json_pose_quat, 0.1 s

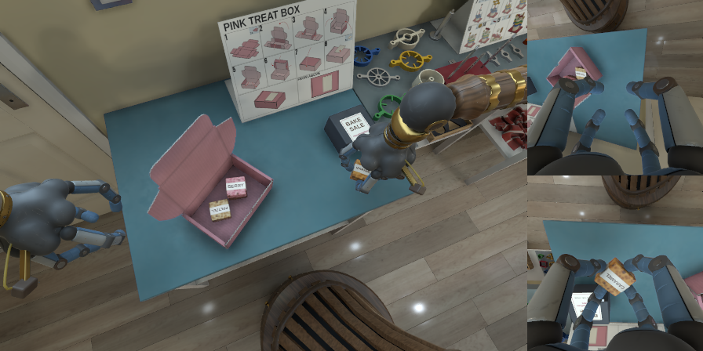R 387 -345 113, 1 0 -100, 92 40 1, 51, tips 0 -35 178, 35 0 178, 1 35 179, -34 0 179. L 690 200 217, -15 -27 -95, -33 92 -21, 63, tips 0 41 179, 41 0 179, 0 -42 179, -42 0 179. Base. Camera 388 53 763, 26 -28 -93, -71 -71 2
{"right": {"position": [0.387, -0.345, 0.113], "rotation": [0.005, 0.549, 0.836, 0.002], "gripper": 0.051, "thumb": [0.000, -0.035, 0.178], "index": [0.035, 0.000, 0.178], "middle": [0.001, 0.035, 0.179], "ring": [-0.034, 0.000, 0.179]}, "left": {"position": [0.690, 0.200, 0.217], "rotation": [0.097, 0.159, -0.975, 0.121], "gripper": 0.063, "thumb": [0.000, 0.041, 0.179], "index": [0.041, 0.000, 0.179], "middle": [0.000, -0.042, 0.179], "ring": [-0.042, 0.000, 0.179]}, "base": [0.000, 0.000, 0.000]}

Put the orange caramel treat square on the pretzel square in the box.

{"right": {"position": [0.414, -0.297, 0.113], "rotation": [0.009, 0.515, 0.857, 0.004], "gripper": 0.036, "thumb": [0.000, -0.029, 0.176], "index": [0.024, 0.000, 0.174], "middle": [0.000, 0.025, 0.175], "ring": [-0.022, 0.000, 0.174]}, "left": {"rotation": [0.097, 0.159, -0.975, 0.122], "thumb": [0.000, 0.042, 0.179]}}
